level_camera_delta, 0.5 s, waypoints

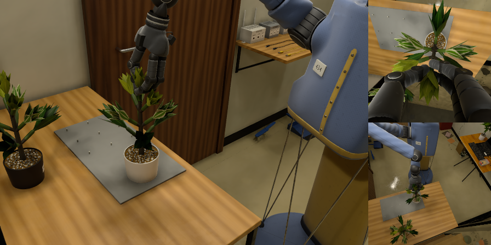R -107 447 907, -25 96 -9, 68 11 -73, 0, tips 0 -12 176, 15 7 176, -15 12 178. Base. Camera 772, 2 53 85, 100 -4 0

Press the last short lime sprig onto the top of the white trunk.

R500500500500500500517t500491500i500511501m500509500
